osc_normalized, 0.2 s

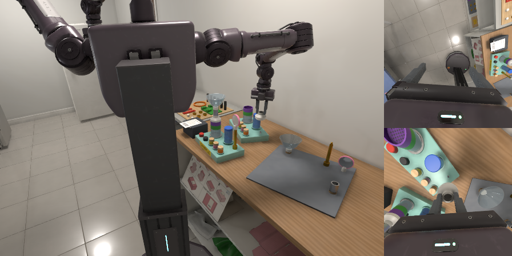R 352 -535 182, 0 1 -100, -56 -83 -1, 28. L 483 251 507, 0 0 -100, 0 -100 0, 110. Base. Camera -730 -56 662, 89 -9 -44, -12 -99 -5

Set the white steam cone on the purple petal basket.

[0.220, 0.001, 0.027, 0.000, 0.000, 0.000, 1.00, 0.000, 0.000, 0.000, 0.000, 0.000, 0.000, -1.00, 0.000, 0.000, 0.000]
